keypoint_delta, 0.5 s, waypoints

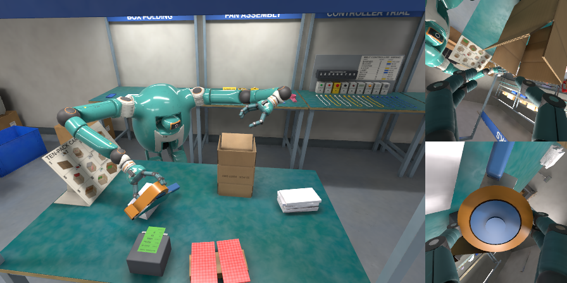R -258 624 731, 73 45 -52, 67 -63 40, 98, tips 0 -59 146, 12 57 147, -12 55 147. L 171 431 1056, -82 51 -27, 48 33 -81, 67, tips 0 43 145, 12 -41 147, -12 -42 147. Base. Camera 765, -1 46 89, 100 1 0

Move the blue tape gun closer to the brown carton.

R508495527577492582497514631t500528500i500477500m500478500 L500500500498498504502501497t500500500i500499500m500500500 B500500500
